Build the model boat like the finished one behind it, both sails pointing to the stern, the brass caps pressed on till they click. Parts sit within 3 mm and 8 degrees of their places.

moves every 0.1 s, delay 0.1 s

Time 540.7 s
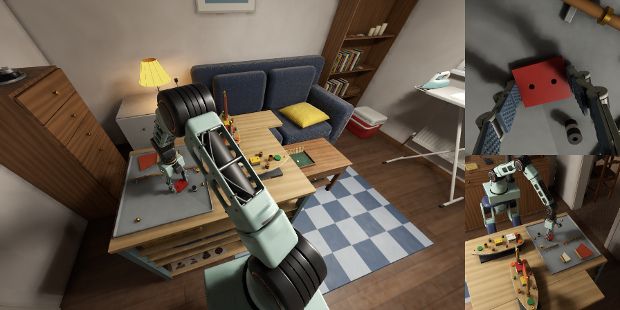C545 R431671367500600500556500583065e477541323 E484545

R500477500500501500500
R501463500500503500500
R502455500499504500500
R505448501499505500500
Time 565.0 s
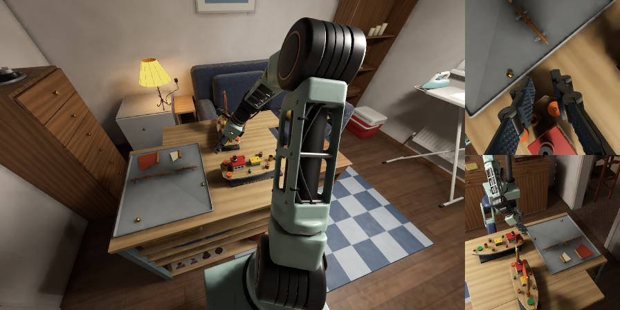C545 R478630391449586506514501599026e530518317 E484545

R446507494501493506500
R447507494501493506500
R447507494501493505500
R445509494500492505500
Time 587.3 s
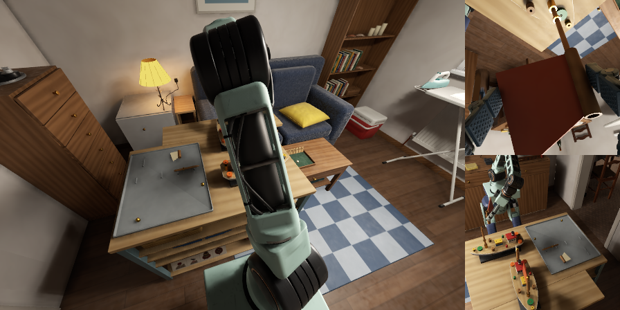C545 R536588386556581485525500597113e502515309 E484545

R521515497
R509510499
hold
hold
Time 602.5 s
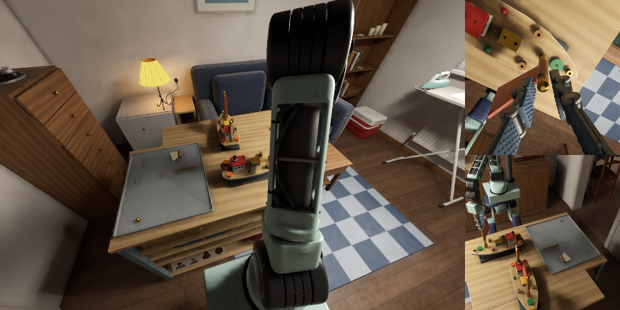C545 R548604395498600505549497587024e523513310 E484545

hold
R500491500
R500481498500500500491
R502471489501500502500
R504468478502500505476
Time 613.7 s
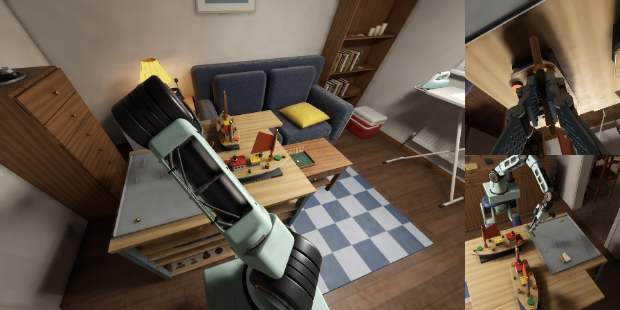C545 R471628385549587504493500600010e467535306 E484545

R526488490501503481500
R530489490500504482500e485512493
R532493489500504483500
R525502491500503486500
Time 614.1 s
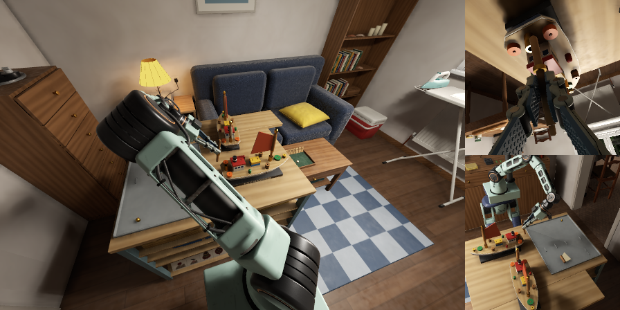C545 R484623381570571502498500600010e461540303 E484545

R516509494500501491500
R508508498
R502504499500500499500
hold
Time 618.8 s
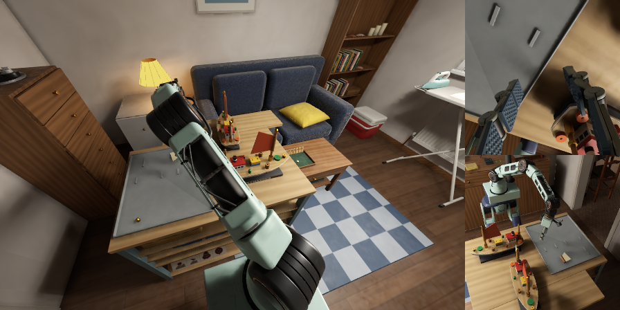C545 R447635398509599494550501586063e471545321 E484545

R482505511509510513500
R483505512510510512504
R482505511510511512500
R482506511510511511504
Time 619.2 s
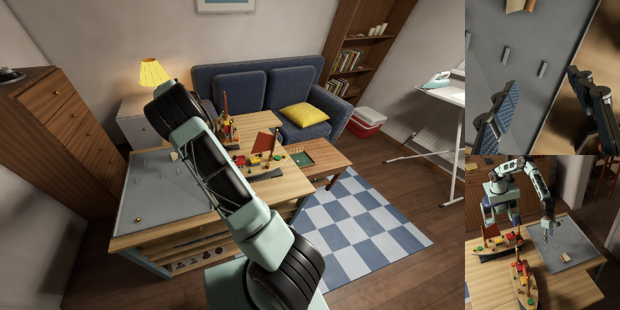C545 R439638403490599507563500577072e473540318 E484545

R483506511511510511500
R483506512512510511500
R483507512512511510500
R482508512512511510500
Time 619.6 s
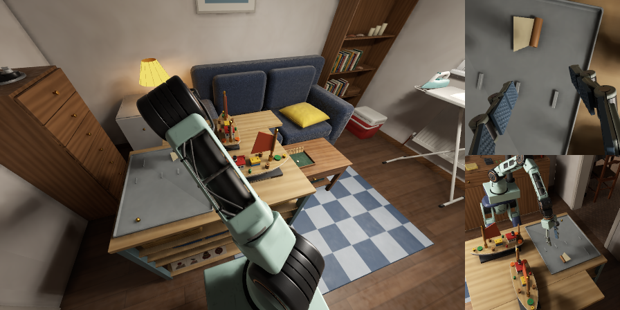C545 R433640407478595523574500568076e473537315 E484545

R482508512512510509500
R483509512513510508500
R482511512513511508500
R482512512513511508500
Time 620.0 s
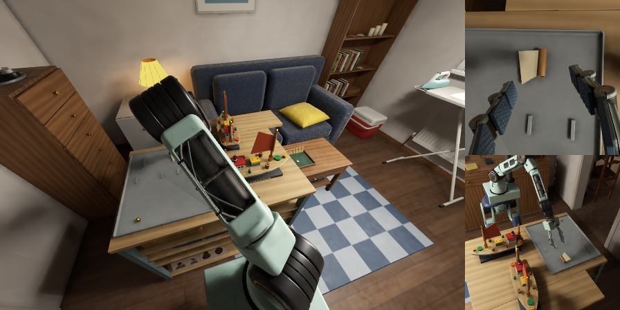C545 R425644412471585544584500555076e471536312 E484545

R481514513514510507500
R482516513514510506500
R482520513514510506500e496522516
R484523511513510505500e495527518
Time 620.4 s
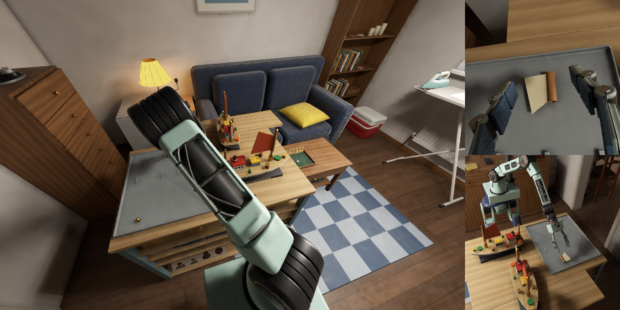C545 R416651418472570566592500539076e467544316 E484545

R490524508511508504500e493528514
R494521504508505503500
R497512502
hold
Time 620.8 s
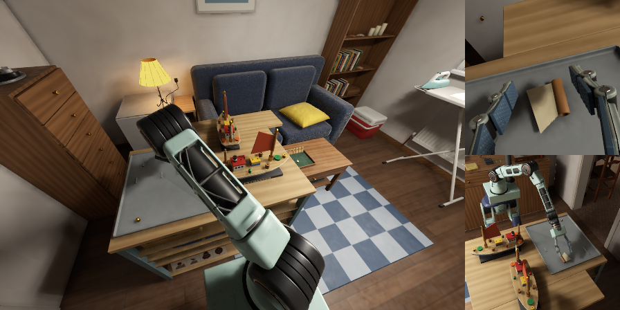C545 R412660421477558578596500529076e464554320 E484545

R500500500
hold
hold
hold
R499506501
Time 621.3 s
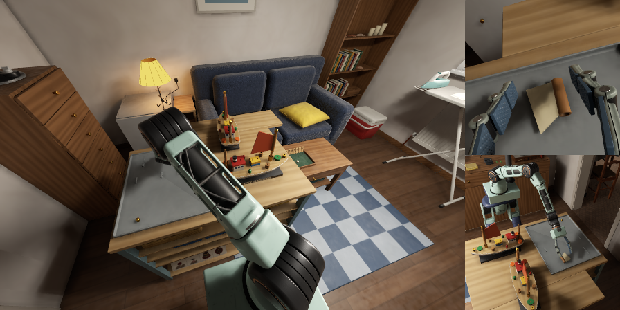C545 R412661421476558578596500529076e464554320 E484545

R498513502
R498522501499500500500
R499526500
R500518500
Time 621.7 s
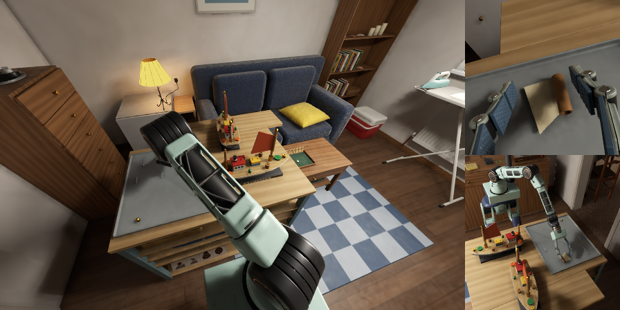C545 R412666421476559577596500529076e463558322 E484545

R500508500
R500501500
hold
hold
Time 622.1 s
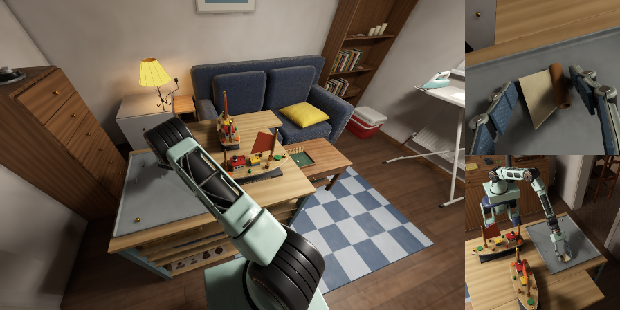C545 R412671421476559577596500529076e463562323 E484545

R500500500500500500460
R500500500500500500460
R500500500500500500460
R500500500500500500460
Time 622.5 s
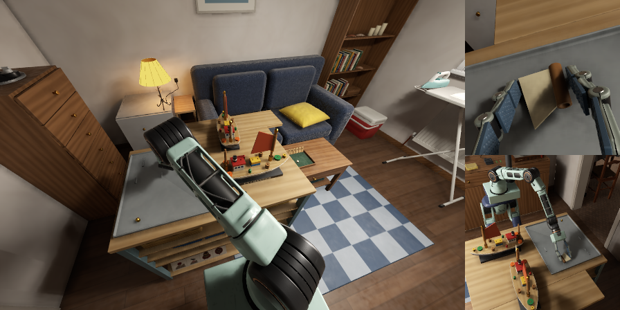C545 R412671421476559577596500529061e463562323 E484545

R500500500500500500490
R500500500500500500490
R500500500500500500490
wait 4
R500490500
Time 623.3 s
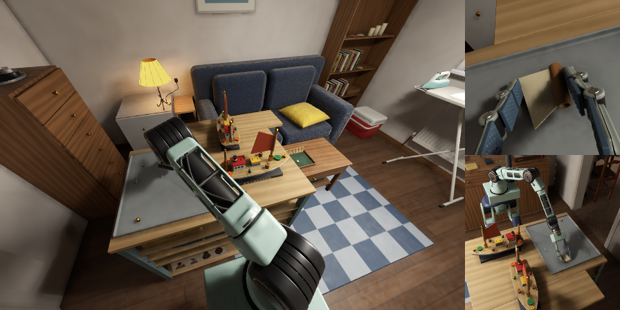C545 R412671421476559577596500529060e463562323 E484545

R500478500
R502464499
R504455498
R507449497
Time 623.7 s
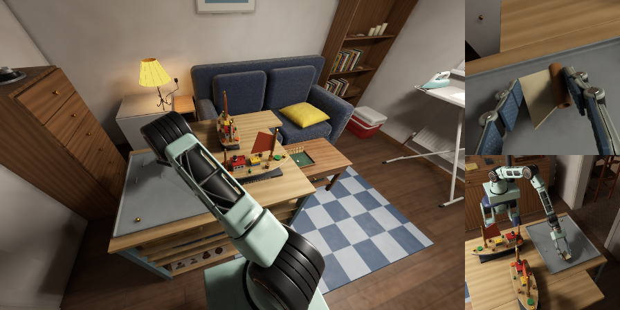C545 R412660421476558577596500529060e465551319 E484545

R510449496
R511458496498502499500
R510471496496504498500e494482475
R507477497496504498500e496487481
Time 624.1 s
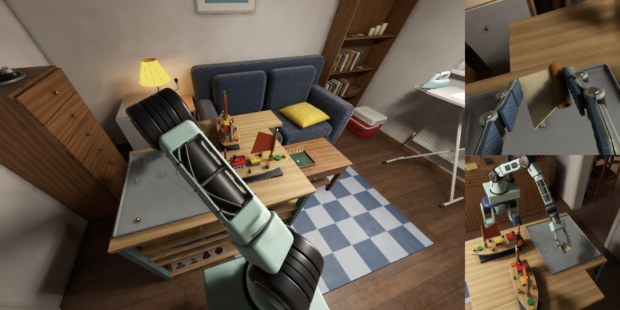C545 R416640419478561576596500528060e466539310 E484545

R507477497496504499500e510484493
R510476496494505499500e531479512
R514475496490507498500
R515474494487508498500
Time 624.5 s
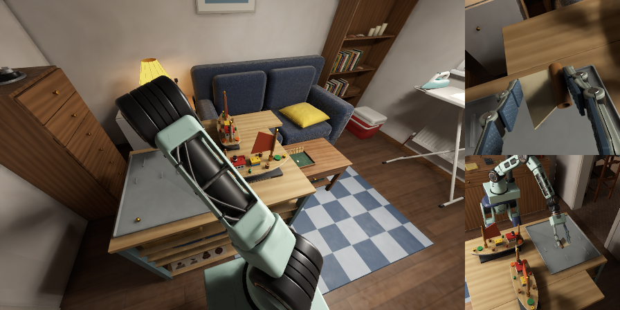C545 R420630418484566573598500521060e477531312 E484545

R515473492485509498500
R516473491484510498500
R517476492483510499500
R518478492483511499500
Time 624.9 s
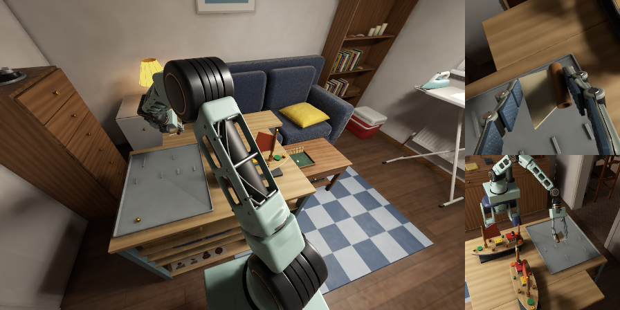C545 R426618415495581559600501507060e489527318 E484545

R518479492483511500500
R518480491484511500500e511509515
R519481491484511501500e513512519
R519482492484511501500e513516521
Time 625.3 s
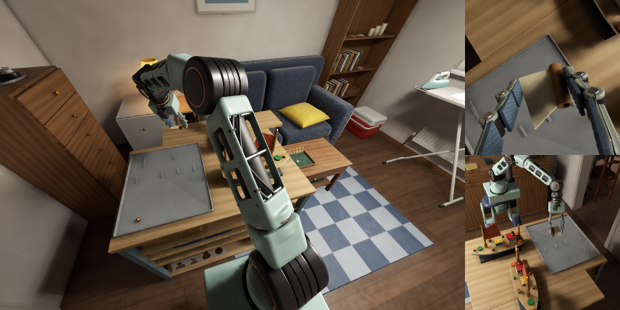C545 R434608411503593537600501491060e494530324 E484545

R519483492484511502500e512517522
R520484491484511503500e511519521
R521485491484511503500e510520520
R522485491484512504500e509521519
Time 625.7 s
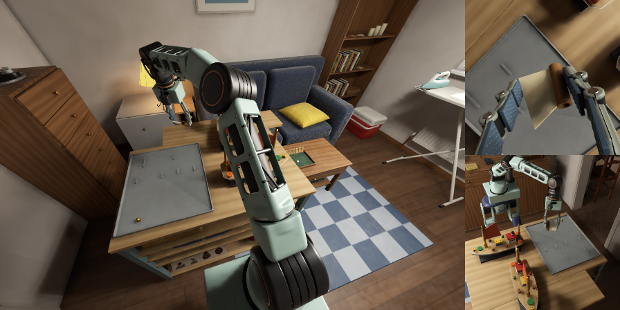C545 R440602407503598517598501478060e498535331 E484545

R522487491484512504500e507518515
R522487490484511505500e508518513
R522487490485511506500e511514513
R524488489485511506500e517513511
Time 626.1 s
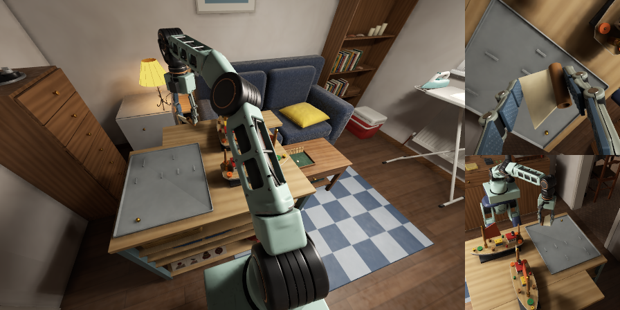C545 R451594403495600491592501460060e504544339 E484545

R526489488486511507500e524507511
R527491488486511507500e531506509
R528492487486511508500e539503507
R530494486486510509500e547502505
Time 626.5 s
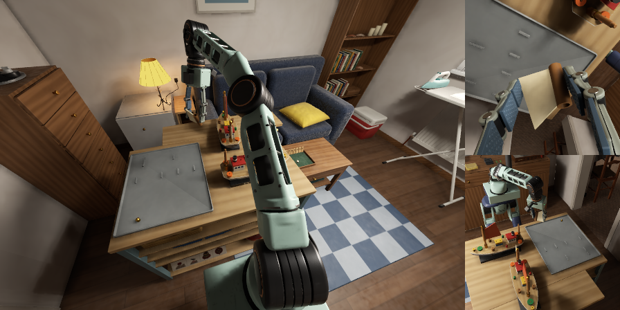C545 R462589398482595473584500446060e518546342 E484545

R534497484487510510500e558503502
R538503483487510510500e566508499
R541513482490508508500e568514496
R539524483493505505500e562514490
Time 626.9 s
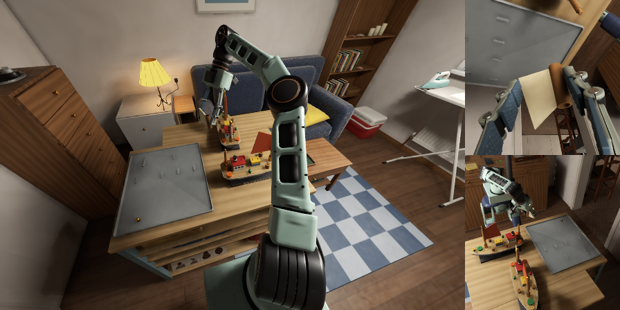C545 R477589391464585460575500434060e545549342 E484545

R531536486496503503500
R521543490
R510539495
R503529499
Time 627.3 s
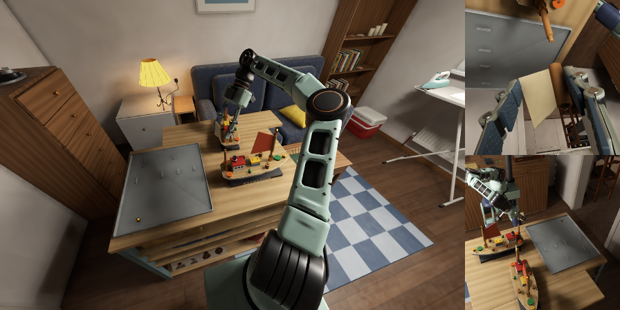C545 R488603386459581458572500431060e559553339 E484545

R501515500
hold
hold
hold
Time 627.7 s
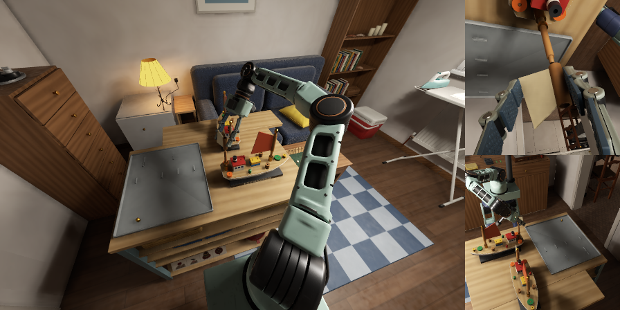C545 R489610386460581458572500431060e562556339 E484545

hold
R500501501
R499503501
R499505501500500501500
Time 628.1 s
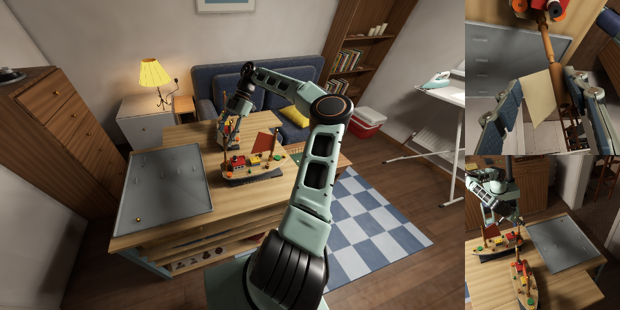C545 R489611386460581458572500431060e562556339 E484545

R500506501
R501507501
R500507500
R500506500
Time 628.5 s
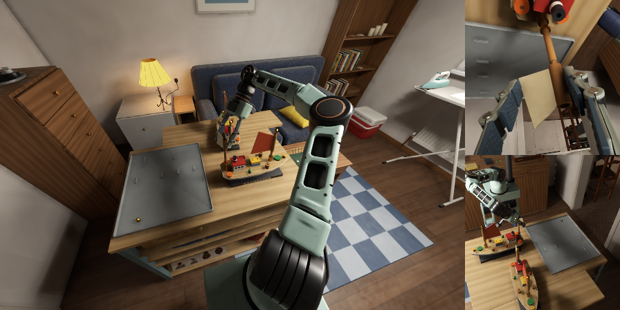C545 R489614386459581458572501431060e563557339 E484545

R500505500
R500505500
R500504500
R500503500
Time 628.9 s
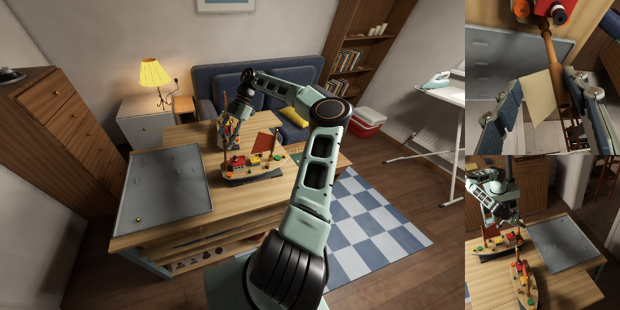C545 R489616386459581458572500431060e563558340 E484545

R500502500
hold
hold
hold
R500506500
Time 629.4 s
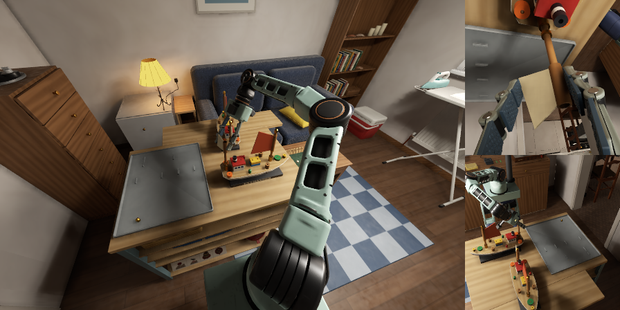C545 R489616386459581458572501431060e563559340 E484545

R500512500
R500518500
R500521500
R500524500
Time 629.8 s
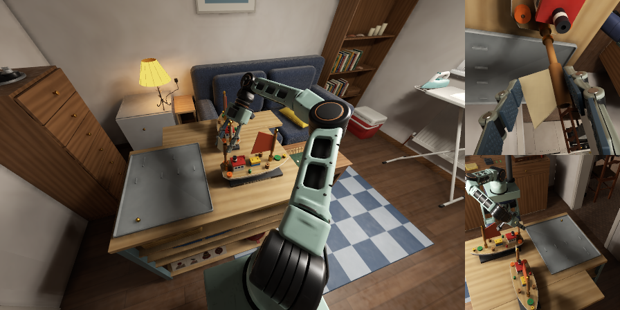C545 R489621386459581458572500431060e564561340 E484545

R500525500
R500519500
R500512500
R500508500
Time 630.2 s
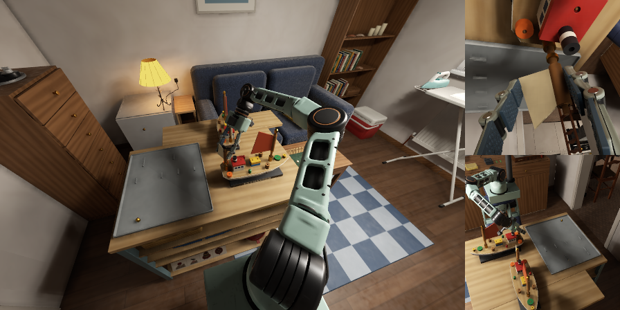C545 R489631386459581458572500431060e565566341 E484545

R500506500
hold
R500501500
hold
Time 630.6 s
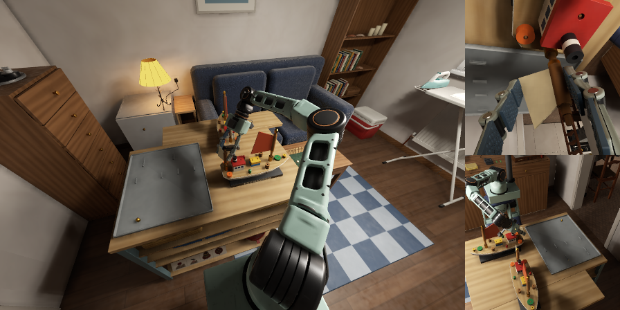C545 R489633386459581458572501431060e565566342 E484545

hold
R500500500500500500516
hold
hold
hold
